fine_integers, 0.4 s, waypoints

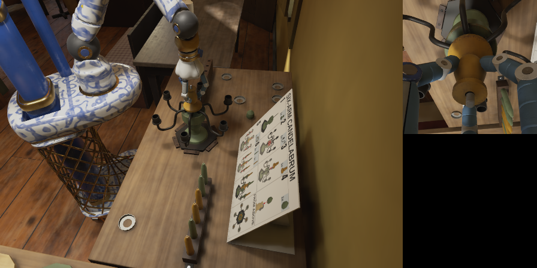R 351 -299 975, -1 0 -100, 26 -97 -1, 28, tips 0 -22 146, 18 10 145, -21 11 146. Base. Camera 111 -998 1551, 24 64 -72, 91 -40 -5
35099,-29871,97487,-31089,-4119,107,2809,0,-2175,14555,1809,1043,14491,-2069,1115,14554,0,0,0

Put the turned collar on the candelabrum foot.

35085,-29865,97382,-31081,-4113,114,3610,0,-2792,14572,2287,1301,14508,-2555,1384,14574,0,-1,0
